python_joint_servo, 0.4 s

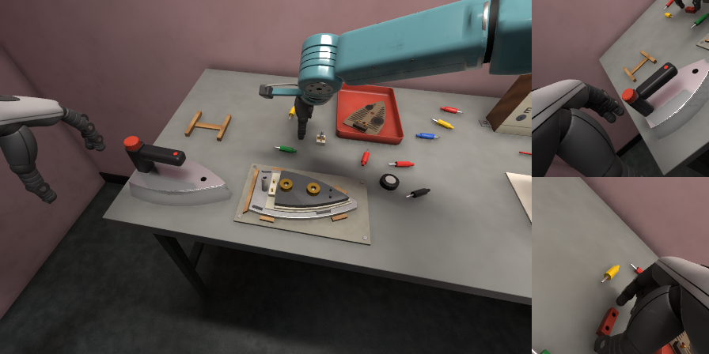R joints 123 21 -124 85 69 -59 91, 670 -143 826, -1 0 -100, 96 -28 -1, 30, tips 15 16 124, 15 77 125, 6 44 74. L joints 96 70 -61 134 75 -80 45, 480 244 938, 0 0 -100, -96 29 0, 84, tips 15 3 124, 24 -96 125, 7 -97 125. Torso joints 161. Base. Camera 211 -8 1207, 63 -7 -77, -10 -99 0
right.servo_j([2.147, 0.363, -2.159, 1.492, 1.207, -1.037, 1.594])
right.gripper.move(0.030)
right.move_thumb(0.015, 0.016, 0.124)
right.move_index(0.015, 0.077, 0.125)
right.move_middle(0.006, 0.044, 0.074)
left.servo_j([1.671, 1.227, -1.070, 2.332, 1.301, -1.400, 0.793])
left.gripper.move(0.084)
left.move_thumb(0.015, 0.003, 0.124)
left.move_index(0.024, -0.096, 0.125)
left.move_middle(0.007, -0.097, 0.125)
torso.move(0.161)
base.move(0.000, 0.000, 0.000)

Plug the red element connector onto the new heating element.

right.servo_j([2.125, 0.361, -2.164, 1.489, 1.182, -1.027, 1.613])
right.gripper.move(0.028)
right.move_thumb(0.015, 0.019, 0.124)
right.move_index(0.015, 0.075, 0.125)
